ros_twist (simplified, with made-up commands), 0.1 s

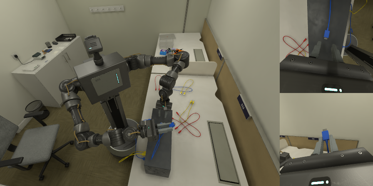R 674 132 506, 45 89 12, 86 -46 19, 20. L 479 249 284, 14 -20 -97, -77 -63 2, 35. Base. Camera 924 -139 1127, -63 31 -71, 52 85 -9

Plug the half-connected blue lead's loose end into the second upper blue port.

right_twist: {linear: {x: 0.000, y: 0.000, z: 0.000}, angular: {x: 0.00, y: 0.00, z: 0.00}}
right_gripper: {position: 0.000}
left_twist: {linear: {x: 0.013, y: -0.015, z: -0.057}, angular: {x: 0.00, y: 0.00, z: 0.00}}
left_gripper: {position: 0.035}
cmd_vel: {linear: {x: 0.000, y: 0.000}, angular: {z: 0.00}}
